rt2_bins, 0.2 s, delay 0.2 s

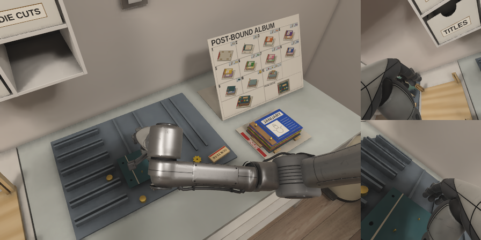R 618 -169 828, 2 -2 -100, 91 -41 3, 104, tips 8 -20 127, 25 123 129, 7 123 129, -12 123 125. L 673 252 1166, 0 0 -100, -100 0 0, 104, tips 9 10 133, 25 -112 135, 7 -113 135, -11 -113 131. Base. Camera 280 118 1473, 40 -54 -74, -81 -59 0

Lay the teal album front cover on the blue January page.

0 128 128 121 128 128 128 0 128 128 128 128 128 128 128 128 128 128 128 128 128 128 128 128 128 128 0 128 128 128 128 128 128 128 128 128 128 128 128 128 128 128
